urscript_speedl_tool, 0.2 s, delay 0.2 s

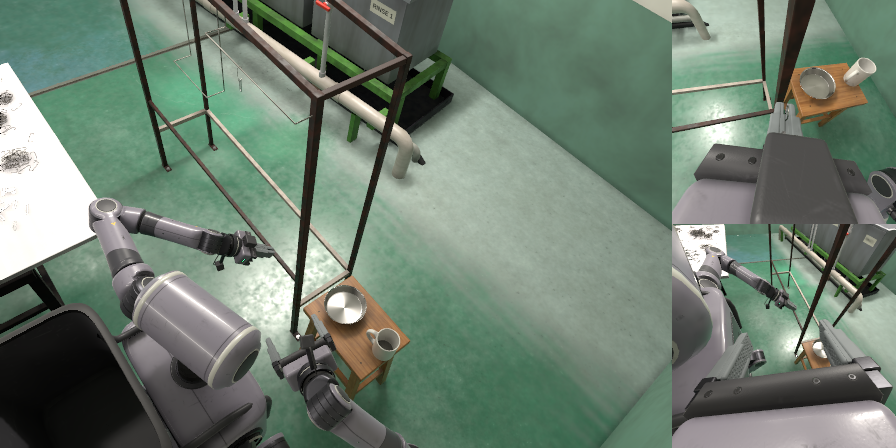R 21 968 403, -31 48 82, 86 -22 45, 94. L -65 1332 824, 78 58 25, 30 0 -95, 3. Camera 2037, 9 81 58, 99 -11 0

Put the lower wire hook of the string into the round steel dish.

speedl(in_tool([0.000, 0.000, 0.000, 0.00, 0.00, 0.00]), a=5) # right
rq_move(0) # right
speedl(in_tool([-0.046, 0.159, 0.159, -0.03, -0.06, 0.02]), a=5) # left
rq_move(254) # left
